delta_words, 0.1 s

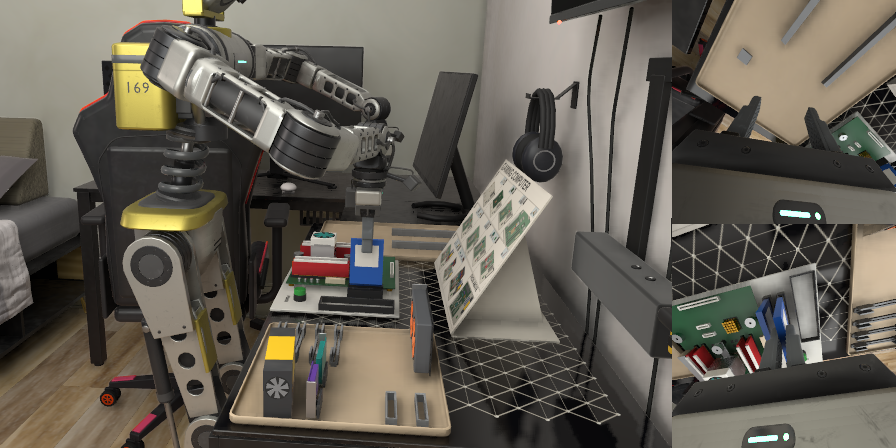R 69 343 1174, 0 100 1, -9 1 -100, 7. L 108 317 1655, 0 100 0, 40 0 -92, 62. Base. Camera 1228, 1 25 97, 100 -2 0

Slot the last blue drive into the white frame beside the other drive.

R down 1 tipaway 0 close 7 B500500500
